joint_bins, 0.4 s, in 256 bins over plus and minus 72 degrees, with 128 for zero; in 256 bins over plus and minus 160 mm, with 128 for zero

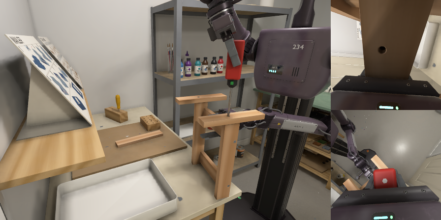R joints 136 7 -122 67 -70 73 33, 507 9 512, -21 35 -91, 85 52 0, 42. L joints -9 -2 -47 106 28 -6 77, 503 -91 259, 95 -31 -1, -1 1 -100, 59. Torso joints 819. Base. Camera 1006 320 574, -57 -74 -36, -79 61 -1

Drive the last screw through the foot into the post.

128 128 129 128 128 127 128 74 128 128 128 128 128 128 128 114 128 128 128 128
